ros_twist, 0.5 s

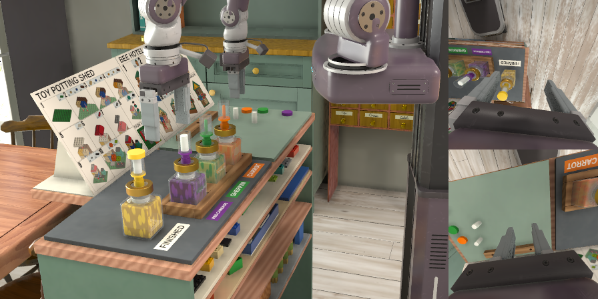R 377 -278 1028, 0 1 -100, 21 98 0, 36. L 414 393 1155, 1 0 -100, 34 94 0, 94. Base. Camera 120 1490 1534, 16 -92 -36, -99 -15 -4

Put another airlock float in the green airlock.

right_twist: {linear: {x: -0.030, y: -0.214, z: -0.090}, angular: {x: 0.02, y: 0.00, z: 0.00}}
right_gripper: {position: 0.036}
left_twist: {linear: {x: 0.000, y: -0.001, z: 0.001}, angular: {x: 0.00, y: 0.00, z: 0.00}}
left_gripper: {position: 0.094}
cmd_vel: {linear: {x: 0.000, y: 0.000}, angular: {z: 0.000}}
